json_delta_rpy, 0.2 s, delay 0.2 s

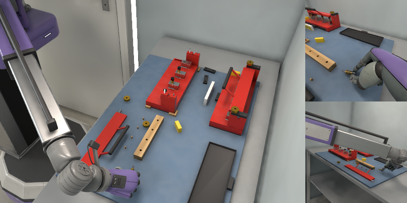R 750 -237 43, -23 52 -82, 95 30 -8, 0, tips 15 38 122, 16 63 122, 7 33 77, -8 29 70, -17 31 61. Base. Camera 1029 -627 820, -33 64 -69, 89 46 0

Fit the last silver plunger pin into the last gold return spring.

{"arm": {"position": {"x": -9.8, "y": 23.8, "z": 1.6}, "rotation": {"roll": 1.2, "pitch": -1.2, "yaw": -6.3}}}
